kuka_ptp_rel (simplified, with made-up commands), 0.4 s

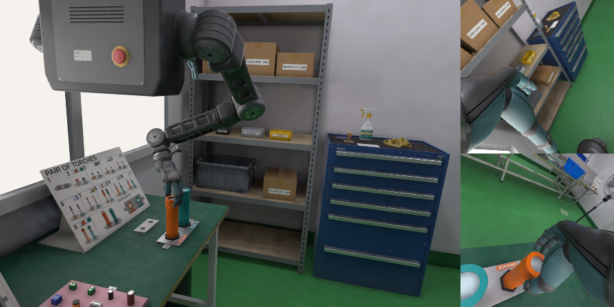R joints 60 13 -118 103 81 -89 -128, 186 -66 156, 0 1 -100, -68 -74 -1, 59, tips 15 10 124, 23 84 125, 6 84 125, -10 40 66. L joints 62 -5 -6 73 19 -101 -18, 680 99 589, 0 1 -100, -82 58 0, 96, tips 15 12 123, 21 -106 124, 4 -106 125, -13 -107 122. Torso joints 554. Base. Camera -742 -505 563, 94 24 -22, 26 -97 4

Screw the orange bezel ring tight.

R: PTP_REL {A1 0.59, A2 -2.04, A3 -1.66, A4 0.10, A5 -1.52, A6 -1.79, A7 -3.67}
R: GRIP(58.6)
